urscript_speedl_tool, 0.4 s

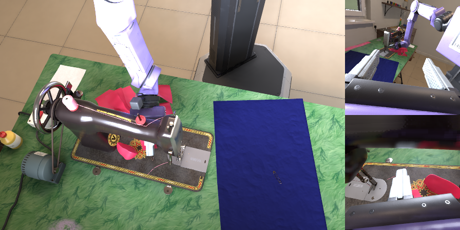R -130 799 259, 2 42 -91, -100 0 -2, 0. L 508 509 449, -99 7 -11, -12 -2 99, 94. Camera 839, -8 91 42, 100 9 0

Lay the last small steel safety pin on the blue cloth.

speedl(in_tool([-0.001, -0.001, 0.010, 0.00, 0.01, -0.01]), a=5) # right
rq_move(255) # right
speedl(in_tool([0.000, 0.000, 0.000, 0.00, 0.00, 0.00]), a=5) # left
rq_move(0) # left
